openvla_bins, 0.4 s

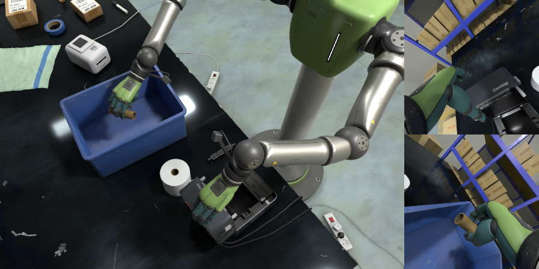R -293 -83 1227, -34 67 66, -40 53 -74, 26, tips 15 26 124, 22 66 125, 4 67 125, -13 66 121, -27 64 109. L 27 196 938, 3 52 85, 80 -53 30, 96, tips 15 12 123, 21 -105 124, 4 -106 126, -13 -106 122, -28 -105 102. Camera 1225, -3 -52 -85

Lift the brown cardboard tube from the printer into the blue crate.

113 155 188 126 136 140 30 128 128 128 128 128 128 128 128 128 128 128 128 128 128 128 117 139 164 133 132 126 255 128 128 128 128 128 128 128 128 128 128 128 128 128 128 128
